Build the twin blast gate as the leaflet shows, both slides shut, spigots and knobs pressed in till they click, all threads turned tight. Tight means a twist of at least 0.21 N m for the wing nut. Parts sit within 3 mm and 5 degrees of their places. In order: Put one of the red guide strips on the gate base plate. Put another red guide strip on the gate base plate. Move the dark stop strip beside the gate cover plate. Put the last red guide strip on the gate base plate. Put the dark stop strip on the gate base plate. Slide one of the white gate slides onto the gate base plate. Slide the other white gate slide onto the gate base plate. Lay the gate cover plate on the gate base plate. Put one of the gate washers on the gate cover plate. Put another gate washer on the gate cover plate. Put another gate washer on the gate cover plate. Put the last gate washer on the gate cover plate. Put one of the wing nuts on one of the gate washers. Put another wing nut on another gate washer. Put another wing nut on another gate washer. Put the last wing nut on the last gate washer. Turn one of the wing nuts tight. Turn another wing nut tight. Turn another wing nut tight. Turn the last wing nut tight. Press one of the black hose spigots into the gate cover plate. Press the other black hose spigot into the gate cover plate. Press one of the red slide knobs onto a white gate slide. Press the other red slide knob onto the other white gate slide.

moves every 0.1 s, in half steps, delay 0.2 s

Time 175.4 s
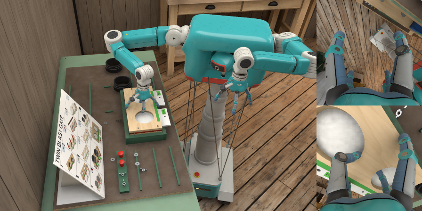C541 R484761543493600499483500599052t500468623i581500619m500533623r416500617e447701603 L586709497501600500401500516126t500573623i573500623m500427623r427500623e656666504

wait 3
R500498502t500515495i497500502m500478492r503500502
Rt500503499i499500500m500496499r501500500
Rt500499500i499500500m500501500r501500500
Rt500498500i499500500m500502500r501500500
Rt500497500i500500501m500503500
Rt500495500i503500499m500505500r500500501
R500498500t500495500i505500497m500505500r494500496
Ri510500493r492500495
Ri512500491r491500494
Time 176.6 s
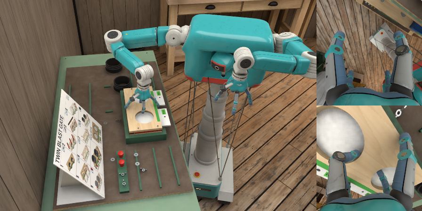C541 R484761544493600499483500599062t500462623i583500618m500537623r414500616e447700603 L586709497501600500401500516126t500573623i573500623m500427623r427500623e656666504

Ri509500494r494500495
Ri506500495r497500497
Rr498500498
Rr498500498
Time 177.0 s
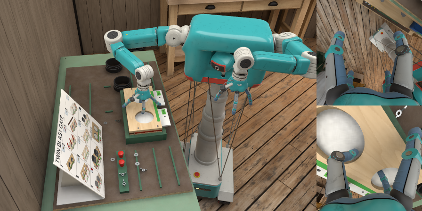C541 R484761543493600499483500599067t500460623i594500610m500540623r406500611e447701603 L586709497501600500401500516126t500573623i573500623m500427623r427500623e656666504

Rr498500498
hold
R502492502r498500498
R502476502r496500496
R500466502
R500470500
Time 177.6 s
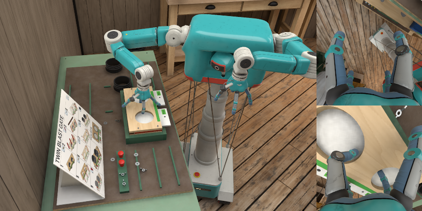C541 R484761543494600499483500599067t500460623i596500609m500540623r408500612e447700603 L586709497501600500401500516126t500573623i573500623m500427623r427500623e656666504

R500478500
hold
hold
hold
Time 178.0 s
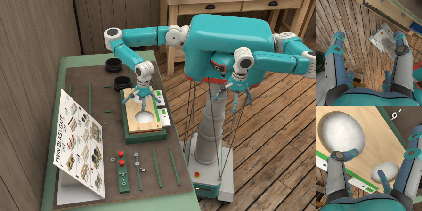C541 R484755543493600499483500599067t500460623i596500608m500540623r408500612e447697603 L586709497501600500401500516126t500573623i573500623m500427623r427500623e656666504

Rt500499500m500501500
Rt500493502m500508502
Rt500481503m500519503
Rt500474501m500527501
Rt500477499m500525498
Rt500484497
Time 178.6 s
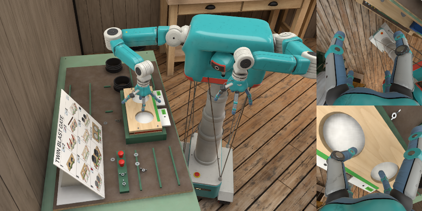C541 R484755543493600499483500599082t500452625i596500608m500548625r408500612e447697603 L586709497501600500401500516126t500573623i573500623m500427623r427500623e656666504

hold
Rt500497499
hold
R498496504500502500500t500508500m500494500
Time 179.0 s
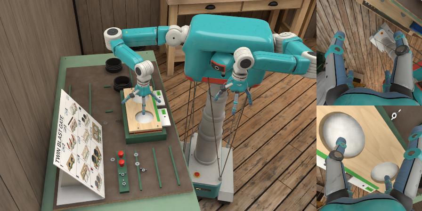C541 R484755543493600499483500599126t500428624i596500608m500571624r408500612e447697603 L586709497501600500401500516126t500573623i573500623m500427623r427500623e656666504

R490494506500508500500t500513500m500488500
R482492506500512500500m500489500
R478492506500514500500t500509499m500490499
R478494508500516498500t500506500m500489500
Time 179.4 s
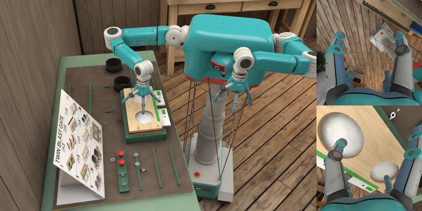C541 R483755544494600499486500599118t500434624i596500608m500566624r408500612e446696604 L586709497501600500401500516126t500573623i573500623m500427623r427500623e656666504

R474494508500520498500t500505500m500489500
R470496510500522500500t500505500m500488500
R466496509500526500500t500506500m500489499
R464496509500528500500t500507500m500488495
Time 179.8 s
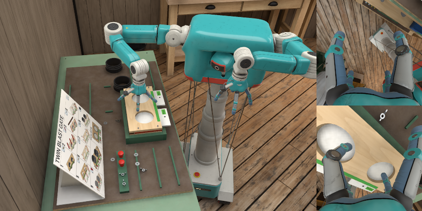C541 R478754545494600500498500600095t500444623i596500608m500553623r408500612e446691607 L586709497501600500401500516126t500573623i573500623m500427623r427500623e656666504

R462496509500528498500t500508500m500488492
R460498507500530498500t500508499m500487489
R456500503498532500500t500508497m500489492
R456500499498536500500t500509494m500489495
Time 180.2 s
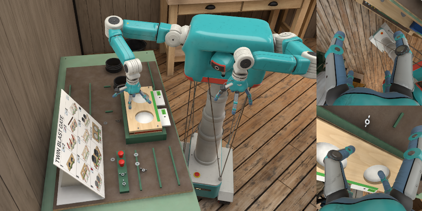C541 R471753546495600501518500598073t500452623i596500608m500538619r408500612e447683611 L586709497501600500401500516126t500573623i573500623m500427623r427500623e656666504

R454500499500536498500t500510492m500490499
R456500497500536498500t500512491m500494500
R458504491500536500500t500510494m500496500
R460506485498536500500t500508496
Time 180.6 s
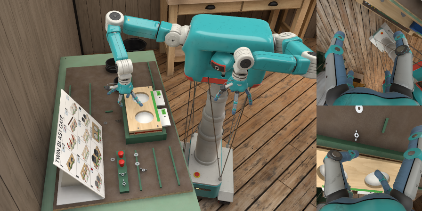C541 R461754546497600502542500591048t500464618i596500608m500525611r408500612e448679613 L586709497501600500401500516126t500573623i573500623m500427623r427500623e656666504

R460508481498534498500t500506499
R462508481498534498500t500505499
R464508479500534500500t500495501m500497498
R468510478500532500500t500503500m500500499r497500497
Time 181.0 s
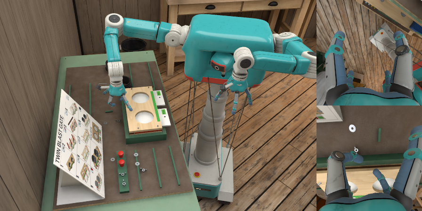C541 R452755543498600501565500576034t500475611i596500608m500521611r408500612e447683612 L586709497500600500401500516126t500573623i573500623m500427623r427500623e656666504

R470514476498528500500t500503500
R472516478498526500500m500501501
R474516478498526500500
R478516478498524500500
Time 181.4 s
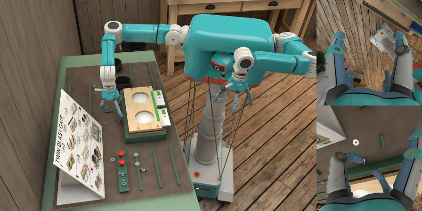C541 R445758538500600501581500559030t500477612i596500608m500521610r408500612e446692608 L586709497500600500401500516126t500573623i573500623m500427623r427500623e656666504

R482518482500520502500
R486520486500516502500
R486520488500514500500
R488518488498512500500
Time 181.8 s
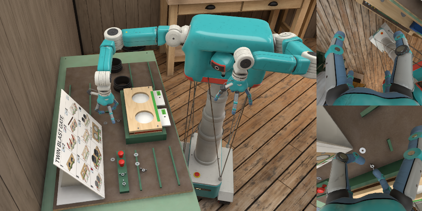C541 R440762533500600500590500544029t500479611i596500608m500521611r408500612e447698604 L586709497501600500401500516126t500573623i573500623m500427623r427500623e656666504

R492518492498508500500
R496518494498504500500
R496516496500504500500
R498516498
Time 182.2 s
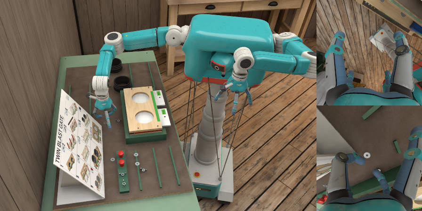C541 R438767530500600500593500536029t500479611i596500608m500521611r408500612e447703601 L586709497501600500401500516126t500573623i573500623m500427623r427500623e656666504

R498514500500502500500
R498512500
R500508500
R500506500
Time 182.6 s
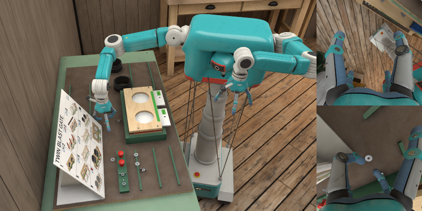C541 R437771529500600500594500534029t500479611i596500608m500521611r408500612e448706600 L586709497501600500401500516126t500573623i573500623m500427623r427500623e656666504

R500506500498502500500
R500504502
hold
hold
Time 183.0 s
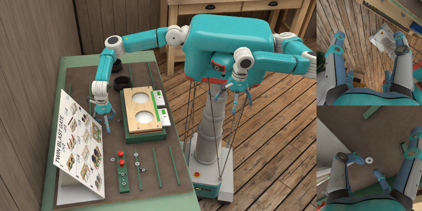C541 R437773529500600499594500533029t500479611i596500608m500521611r408500612e448707600 L586709497501600500401500516126t500573623i573500623m500427623r427500623e656666504

hold
R500500500
R502504500
R502506500
R502506500
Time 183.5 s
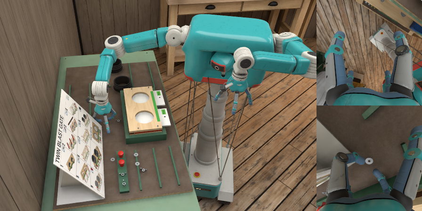C541 R437773529500600499595500533029t500479611i596500608m500521611r408500612e448707600 L586709497501600500401500516126t500573623i573500623m500427623r427500623e656666504

R500506500500498502500
R500506500
R500508502500500500500
R502508502
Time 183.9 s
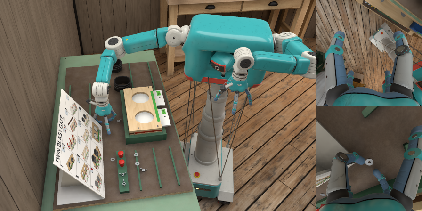C541 R437775529500600499594500533029t500479611i596500608m500521611r408500612e448708599 L586709497501600500401500516126t500573623i573500623m500427623r427500623e656666504

R502508502
R502506502
R500506502
Rr497500497
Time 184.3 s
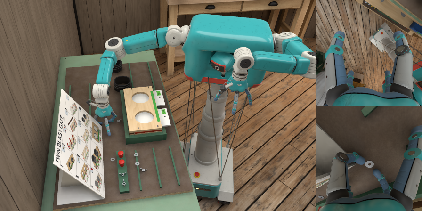C541 R437777529500600499594500533029t500479611i596500608m500521611r408500612e449709599 L586709497501600500401500516126t500573623i573500623m500427623r427500623e656666504

R500498502r496500497
hold
Rr496500496
Rr496500496
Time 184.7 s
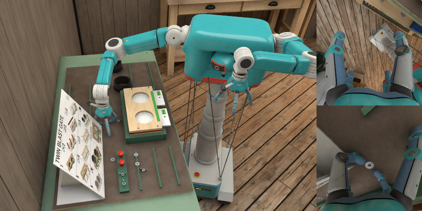C541 R437778529500600499594500533029t500479611i596500608m500521611r408500612e449710599 L586709497500600500401500516126t500573623i573500623m500427623r427500623e656666504

hold
Rr498500498
Rt500503500m500497500
Rt500505500m500495500
Rr497500497
Rt500504500m500495500
R500500500t500504500m500495500
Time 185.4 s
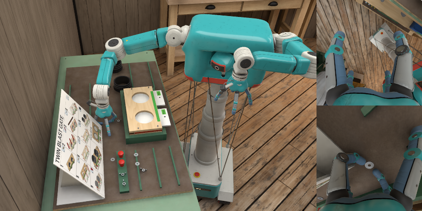C541 R437778529500600499594500533025t500481611i596500608m500519611r407500611e449710599 L586709497501600500401500516126t500573623i573500623m500427623r427500623e656666504

Rt500504500m500495500
Rt500504500m500495500
R500500502t500500499m500499499
Rt500502498i499500502m500495497r498500498
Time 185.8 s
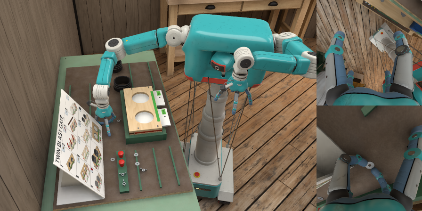C541 R437778529500600499594500533015t500486611i596500608m500515611r407500611e449710599 L586709497500600500401500516126t500573623i573500623m500427623r427500623e656666504

Rt500503497i496500503m500494496r501500501
Ri495500504r503500502
R500498502i495500504r504500503
Ri495500504r505500503
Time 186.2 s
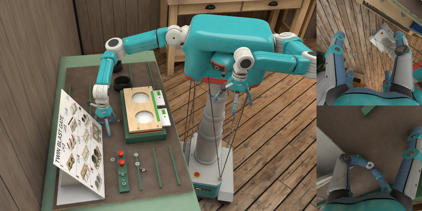C541 R437778529500600499594500533015t500486611i594500610m500514611r408500612e449710599 L586709497501600500401500516126t500573623i573500623m500427623r427500623e656666504

Ri495500504r505500504
hold
R500496502i494500504r506500504
R500484500r504500503
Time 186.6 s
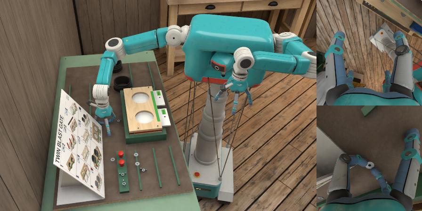C541 R437778529500600499594500533015t500486611i591500613m500514611r409500613e449710599 L586709497501600500401500516126t500573623i573500623m500427623r427500623e656666504

R502468500
R508446498500496500500i494500503r504500502
R518428496500494500500i495500503r502500501
R542422487500486500500
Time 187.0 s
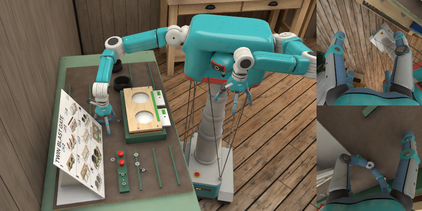C541 R437774529500600499594500534015t500486611i586500616m500514611r413500616e448708599 L586709497501600500401501516126t500573623i573500623m500427623r427500623e656666504

R566426479500478500500i497500502r504500502
R584440473500472500500
R596452469500468500500
R602468470502466498500i498500501r503500502
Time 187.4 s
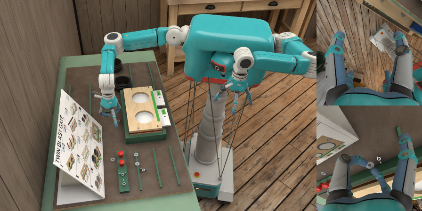C541 R448759525500600499589501545015t500486611i581500619m500514611r417500618e447701599 L586709497501600500401501516126t500573623i573500623m500427623r427500623e656666504

R605478468502466498500
R605484468500466500500
R607488468500464500500
R604494470500466498500
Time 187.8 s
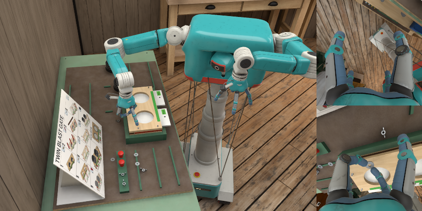C541 R470753519500600500575500566015t500486611i579500620m500514611r420500620e449704589 L586709497501600500401501516126t500573623i573500623m500427623r427500623e656666504

R600500470500468498500
R588504473500470498500
R576506477498474500500e527506446
R562510483498480500500e521500458
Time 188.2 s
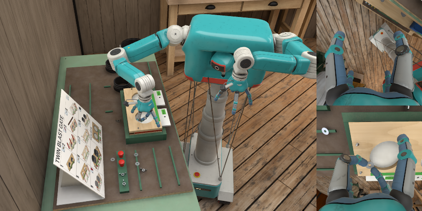C541 R492753512500600501557499582015t500486611i579500620m500514611r421500620e454710575 L586709497501600500401501516126t500573623i573500623m500427623r427500623e656666504

R548512489500484500500
R528516494500490498500
R512514498
R504510502500498500500
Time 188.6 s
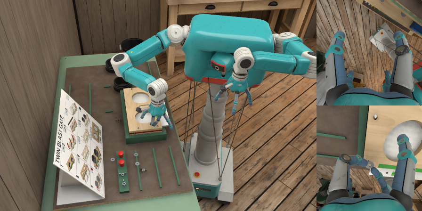C541 R504755509500600500544499590015t500486611i579500620m500514611r421500620e460711565 L586709497501600500401501516126t500573623i573500623m500427623r427500623e656666504

hold
hold
hold
hold
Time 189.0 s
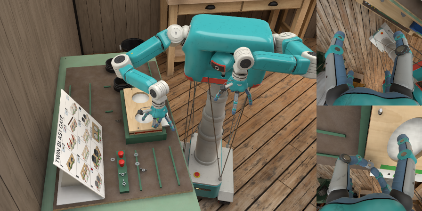C541 R505758508500600500543499590015t500486611i579500620m500514611r421500620e460713564 L586709497501600500401500516126t500573623i573500623m500427623r427500623e656666504

R500498500
R502500500498502498500
R502502500
R500504502
R500506502
R502506502
